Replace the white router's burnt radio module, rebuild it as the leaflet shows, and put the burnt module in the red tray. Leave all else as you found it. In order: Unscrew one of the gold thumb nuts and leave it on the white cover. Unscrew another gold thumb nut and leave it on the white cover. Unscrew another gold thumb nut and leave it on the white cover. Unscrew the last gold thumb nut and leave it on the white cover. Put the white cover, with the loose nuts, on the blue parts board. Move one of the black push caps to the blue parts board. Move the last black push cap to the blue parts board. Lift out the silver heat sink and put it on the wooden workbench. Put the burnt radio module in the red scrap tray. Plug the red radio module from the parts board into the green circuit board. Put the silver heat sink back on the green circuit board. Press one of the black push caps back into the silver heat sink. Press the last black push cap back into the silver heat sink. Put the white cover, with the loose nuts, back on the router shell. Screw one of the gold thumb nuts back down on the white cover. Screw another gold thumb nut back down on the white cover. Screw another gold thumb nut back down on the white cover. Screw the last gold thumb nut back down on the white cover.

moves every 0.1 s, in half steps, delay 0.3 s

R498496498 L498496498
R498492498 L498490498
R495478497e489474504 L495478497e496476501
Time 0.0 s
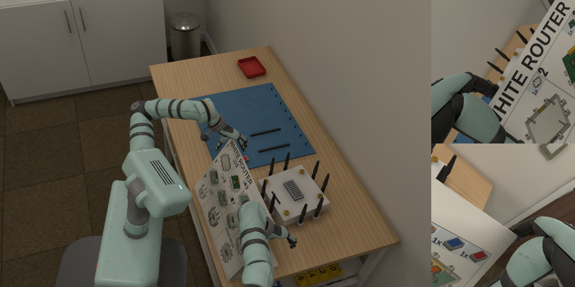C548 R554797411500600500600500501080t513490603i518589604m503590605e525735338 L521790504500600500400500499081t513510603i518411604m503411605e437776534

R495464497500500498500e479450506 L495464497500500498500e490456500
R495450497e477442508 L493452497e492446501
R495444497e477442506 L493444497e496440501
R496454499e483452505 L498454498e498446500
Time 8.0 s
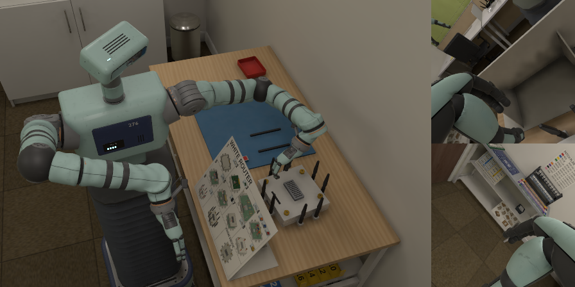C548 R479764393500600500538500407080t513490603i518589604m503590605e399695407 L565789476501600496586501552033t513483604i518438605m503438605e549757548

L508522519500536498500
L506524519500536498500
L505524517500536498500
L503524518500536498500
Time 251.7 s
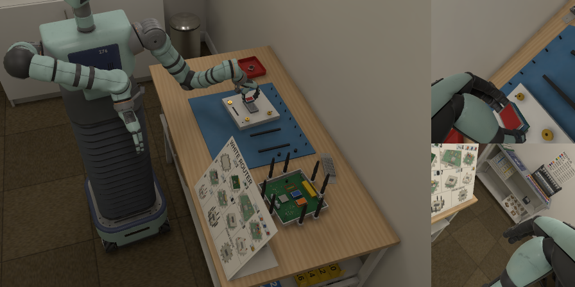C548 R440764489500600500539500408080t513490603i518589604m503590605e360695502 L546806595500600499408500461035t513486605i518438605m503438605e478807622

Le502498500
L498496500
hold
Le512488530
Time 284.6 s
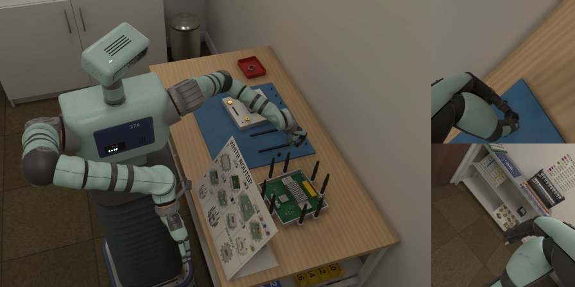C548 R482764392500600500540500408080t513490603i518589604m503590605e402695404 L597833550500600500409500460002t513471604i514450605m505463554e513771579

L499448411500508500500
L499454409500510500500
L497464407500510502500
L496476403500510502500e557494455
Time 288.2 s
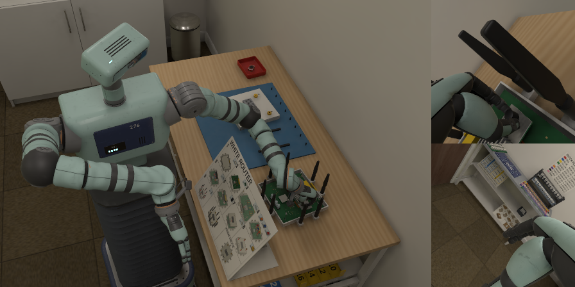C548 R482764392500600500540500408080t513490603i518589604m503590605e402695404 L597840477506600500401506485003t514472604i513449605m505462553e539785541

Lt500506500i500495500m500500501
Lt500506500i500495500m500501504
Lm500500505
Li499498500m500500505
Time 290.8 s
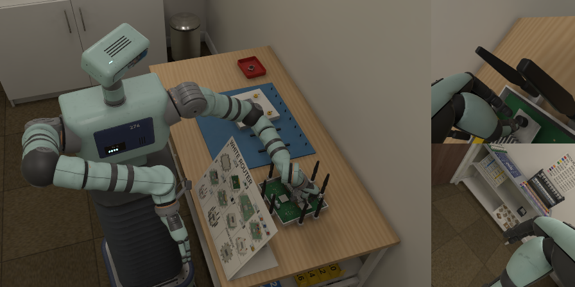C548 R482764392500600500540500408080t513490603i518589604m503590605e402695404 L597834477500600500401500485000t513470604i514454606m505463562e542782541

L498508500t500496500
L498514500t500498499
L498516500t500492497i501509497m500500499
L498512500t500495498i501506498m500500497
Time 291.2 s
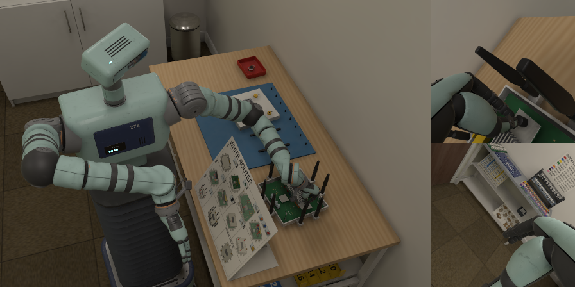C548 R482764392500600500540500408080t513490603i518589604m503590605e402695404 L597835477500600500401500485000t513467605i514456606m505463562e541782541

L496512503t501492498i502508497
L496514503i501507497m500500497
hold
L498508500i501508497
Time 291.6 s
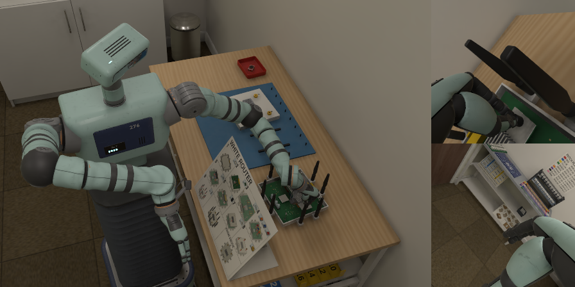C548 R482764392500600500540500408080t513490603i518589604m503590605e402695404 L597838477500600500401500485000t513466604i514458605m505463560e541783540

L498498502t501491497i501509497m500500499
L498488502t502490496i502510496m500500498
L496478503t501494499i501504499m500501500
L496476503t502486496i502511496m500500501
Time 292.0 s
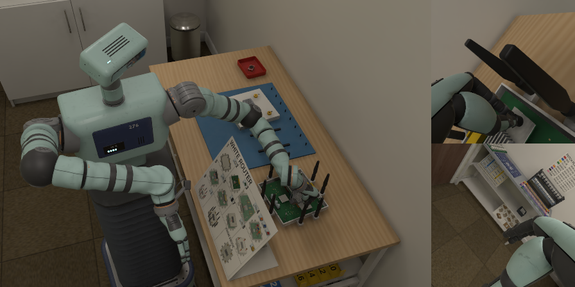C548 R482764392500600500540500408080t513490603i518589604m503590605e402696404 L597838477500600500401500485000t512466605i514458605m505463558e541783540

L496484501t502484494i502514494m500500499
Lt502487495i502512495
Lt502488496m500500498
Lt502487495i500513494m500500498
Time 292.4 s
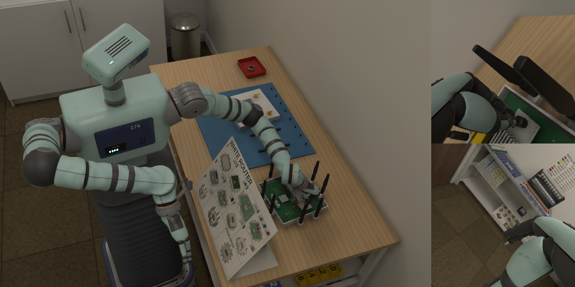C548 R483764392500600500540500408080t513490603i518589604m503590605e402695404 L597835477500600500401500485000t512465605i515458605m505463558e541782541

Lt503486494i497512494
Lt503496499i497503499m500500498
L496492503t504501500i499500500
L496480503t505506501i500495501m500501500
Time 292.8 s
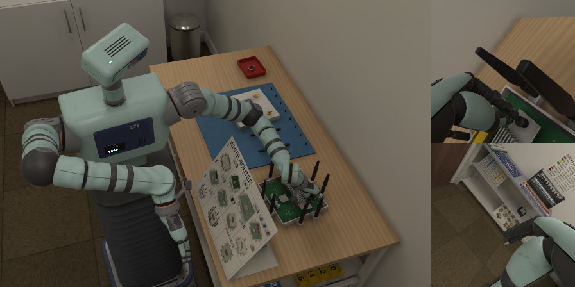C548 R483764392500600500540500408080t513490603i518589604m503590605e402695404 L597834477500600500401500485000t509458603i517463603m505463555e541782541

L497464507t504514502i499487503m500502503
L501442524500498500500t504518501i498477503m500500508
L505428546502496500500t504517501i499479502
L507432570504492501500i499487499
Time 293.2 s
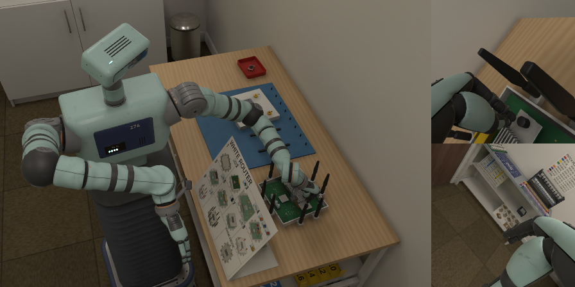C548 R482764392500600500540500408080t513490603i518589604m503590605e402695404 L597831477500600500401500485000t507463603i516461604m505464555e542781542

L510442588504490501500e493450558
L510452596504490501500i499498499
L504458599506490501500t501501501
L497470600506490501500t501500501i499500500
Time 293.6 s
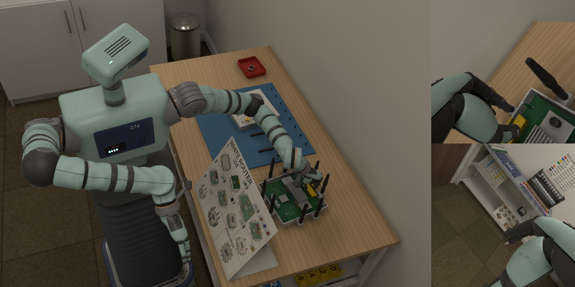C548 R482764392500600500540500408080t513490603i518589604m503590605e402695404 L599817491500600501402500480014t511480604i514442606m505463562e541772553

L487482602506490501500
L474500601506488501500
L463518596506488501500
L454532588506490501500
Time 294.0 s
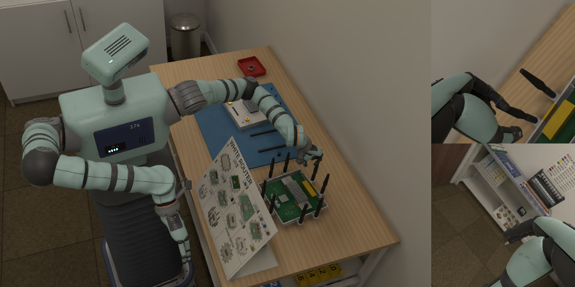C548 R482764392500600500540500408080t513490603i518589604m503590605e402695404 L599811510499600504404500474016t512480604i513441606m505463562e534765567

L446542579504490501500
L443548576504490501500
L444552572505490503500
L452562560505492503500
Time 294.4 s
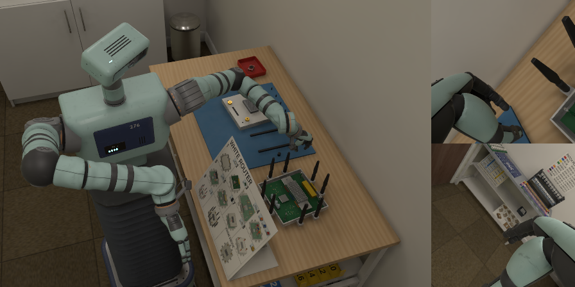C548 R482764392500600500540500408080t513490603i518589604m503590605e402695404 L591817530497600508406500466015t512480605i513442606m505463562e519767578

L464568545504494501500
L479556526
L490538510
L496518503e500504498
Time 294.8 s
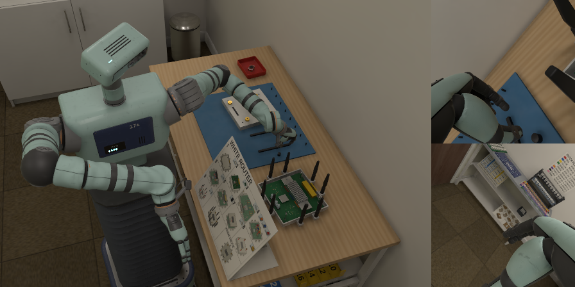C548 R482764392500600500540500408080t513490603i518589604m503590605e402695404 L580830545495599511408500460015t512480605i513442606m505463562e507771582

L498502498e504498499
hold
hold
L498512500
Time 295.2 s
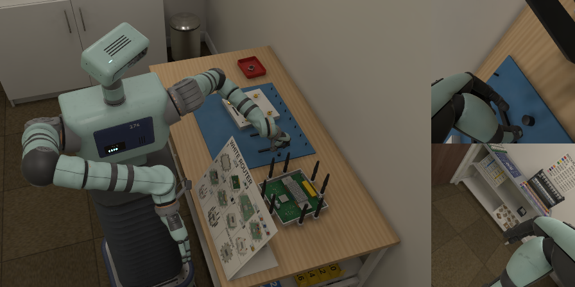C548 R483764392500600500540500408080t513490603i518589604m503590605e402695404 L579838547495599511409500459015t512480605i513442606m505463562e506772582

L498528498
L498532498
L498530500
L498518500
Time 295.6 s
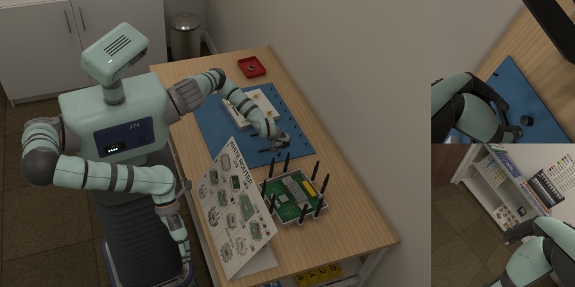C548 R482764392500600500540500408080t513490603i518589604m503590605e402695404 L578840547495599511409500459015t512480605i513442606m505463562e506774581

hold
hold
hold
Lt501494500i500506500
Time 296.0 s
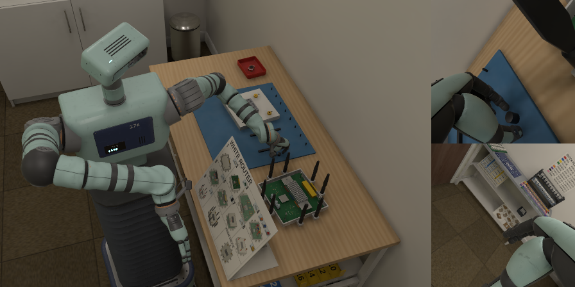C548 R483764392500600500540500408080t513490603i518589604m503590605e402695404 L579846547495599511409500459015t512480605i513442606m505463562e506777579

hold
Li500506500
Lt500495500i500506500
Lt500496500i501506500
L498496500t500495500i501506500
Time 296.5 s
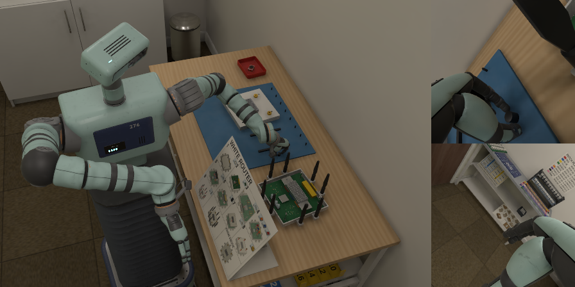C548 R482764392500600500540500408080t513490603i518589604m503590605e402695404 L578846547495599511409500459008t513475605i513446606m505463562e506777579

Lt500497499i501505499
Lt500492497i501509496m500500498
Lt501487495i502514494m500500497
Lt501486495
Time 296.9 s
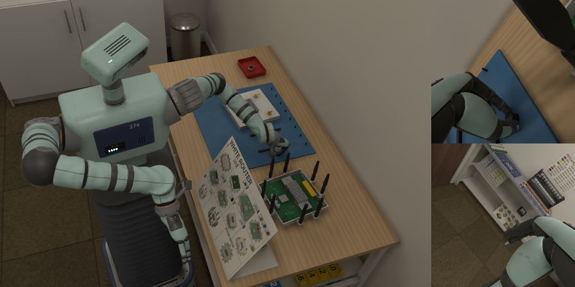C548 R482764392500600500540500408080t513490603i518589604m503590605e402695404 L579846547495599511409500459004t513473605i513450607m505463562e506777579

Lt501485495m500500497
hold
Lm500500497
Lt502486495
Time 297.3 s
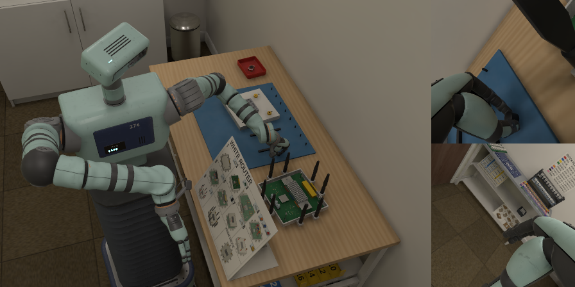C548 R482764392500600500540500408080t513490603i518589604m503590605e402695404 L579846547495599511409500459002t513472604i513452605m505463560e506777579

hold
L498490500m500500498
L498480500
L498462500
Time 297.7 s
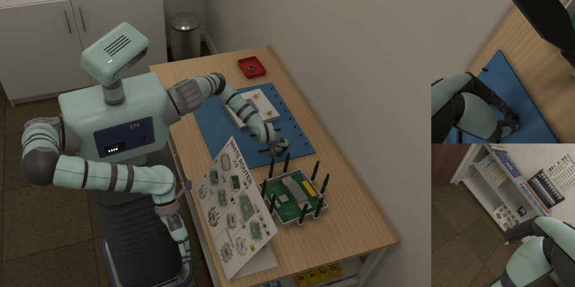C548 R482764392500600500540500408080t513490603i518589604m503590605e402695404 L579846547495599511409500459002t513472604i513452605m505463557e506777579

L498438500t502487496m500500498e501468518
L513430495e518466511
L540442484498498500500e541480492
L566462473498494500500
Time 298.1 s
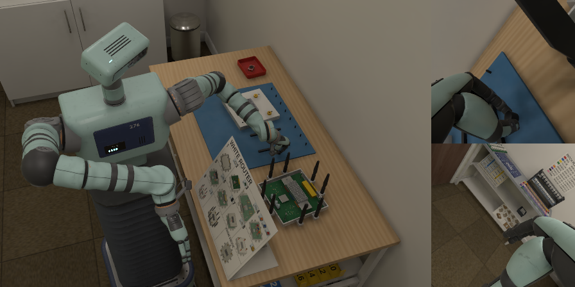C548 R482764392500600500540500408080t513490603i518589604m503590605e402695404 L579840547495599511409500459002t513472604i513452605m506463555e506773582

L585482464500494500500
L591494454502492500500
L589496445502492498500
L555494435500492498500
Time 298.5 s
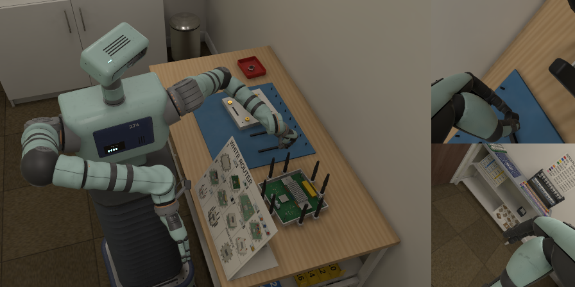C548 R482764392500600500540500408080t513490603i518589604m503590605e402695404 L589829543495599510410499457002t514472604i513452605m506463553e518772576

L501494420500490498500
L454494419500490498500
L425496429500492498500e492532481
L416498441500494498500e485532486
